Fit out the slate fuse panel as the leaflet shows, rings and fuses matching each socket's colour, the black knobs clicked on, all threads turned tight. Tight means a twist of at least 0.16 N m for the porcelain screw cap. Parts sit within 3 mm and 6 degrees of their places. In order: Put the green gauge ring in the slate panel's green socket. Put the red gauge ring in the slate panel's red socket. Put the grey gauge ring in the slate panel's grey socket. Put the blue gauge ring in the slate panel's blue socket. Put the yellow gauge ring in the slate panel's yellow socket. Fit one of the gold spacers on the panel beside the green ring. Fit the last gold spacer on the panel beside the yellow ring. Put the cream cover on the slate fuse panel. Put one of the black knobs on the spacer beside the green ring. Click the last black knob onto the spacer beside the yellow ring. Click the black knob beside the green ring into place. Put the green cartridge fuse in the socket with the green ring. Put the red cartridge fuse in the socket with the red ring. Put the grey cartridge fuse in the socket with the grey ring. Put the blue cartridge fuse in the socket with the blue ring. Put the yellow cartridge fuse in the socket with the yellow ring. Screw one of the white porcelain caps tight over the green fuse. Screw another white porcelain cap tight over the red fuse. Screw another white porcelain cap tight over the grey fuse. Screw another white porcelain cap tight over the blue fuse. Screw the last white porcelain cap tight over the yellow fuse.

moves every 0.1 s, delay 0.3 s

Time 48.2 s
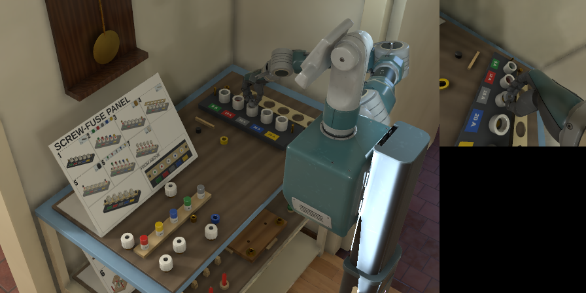C542 R531806642500600500435500576017t515531624i524563625m506563625r490543556l478541551e627740605

R500503501e498499501
R500503500
Ri498492497m500494498
R500502499
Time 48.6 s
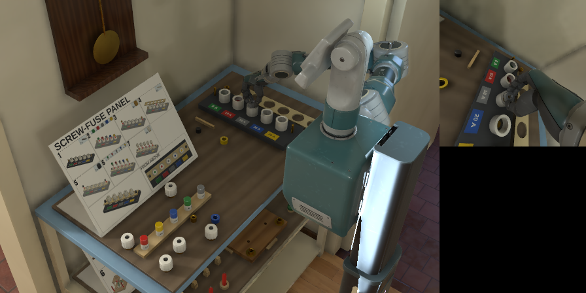C542 R531807642500600500435500576018t515530624i524563625m506562624r490543556l478541551e627740605

hold
hold
R501502499
hold
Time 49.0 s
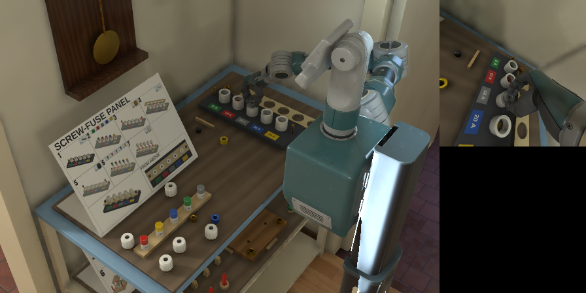C542 R530807642500600500435500576018t515529624i524562625m507562624r490543556l478541551e627740605

hold
R500498499t501517495i499493498m499496499
R500496499
hold
R500500500
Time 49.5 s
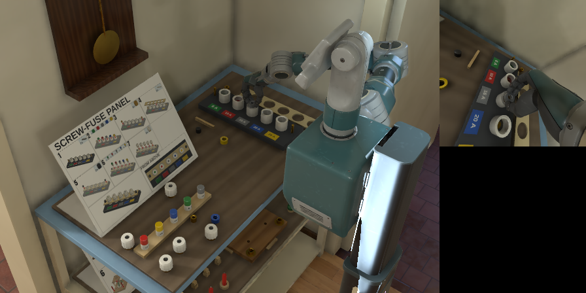C542 R531807642500600500435500576018t515530624i524562625m506562624r490543556l478541551e627740605

R500503499m500494498
R501504499
R501504499
hold
